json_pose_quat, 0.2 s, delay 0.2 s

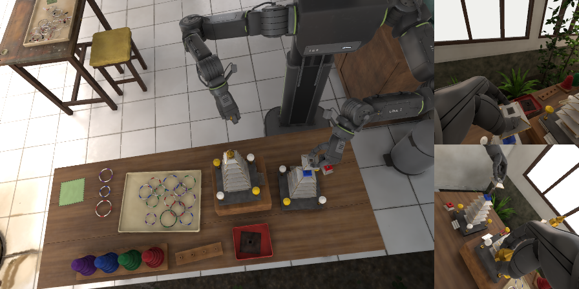R 373 -373 1172, 0 0 -100, 89 45 0, 18, tips 13 23 104, 19 53 105, 6 55 105, -9 36 47, -18 35 43. L 549 -118 1161, 1 -65 -76, -100 -3 1, 12, tips 13 -22 104, 12 -56 105, 6 -37 52, -9 -35 47, -18 -35 43. Base. Camera 892 -304 2073, -41 -13 -90, -1 99 -14
{"right": {"position": [0.373, -0.373, 1.172], "rotation": [0.002, -0.525, -0.851, 0.000], "gripper": 0.018, "thumb": [0.013, 0.023, 0.104], "index": [0.019, 0.053, 0.105], "middle": [0.006, 0.055, 0.105], "ring": [-0.009, 0.036, 0.047], "little": [-0.018, 0.035, 0.043]}, "left": {"position": [0.549, -0.118, 1.161], "rotation": [0.242, 0.673, -0.655, 0.245], "gripper": 0.012, "thumb": [0.013, -0.022, 0.104], "index": [0.012, -0.056, 0.105], "middle": [0.006, -0.037, 0.052], "ring": [-0.009, -0.035, 0.047], "little": [-0.018, -0.035, 0.043]}, "base": [0.000, 0.000, 0.000]}

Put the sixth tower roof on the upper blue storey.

{"right": {"position": [0.372, -0.373, 1.172], "gripper": 0.003, "thumb": [0.014, 0.036, 0.101], "index": [0.018, 0.047, 0.103], "middle": [0.006, 0.049, 0.103], "ring": [-0.009, 0.036, 0.046], "little": [-0.018, 0.034, 0.043]}, "left": {"position": [0.552, -0.116, 1.150], "rotation": [0.238, 0.673, -0.656, 0.246], "gripper": 0.000, "thumb": [0.014, -0.035, 0.101], "index": [0.015, -0.042, 0.102], "middle": [0.006, -0.038, 0.052]}}
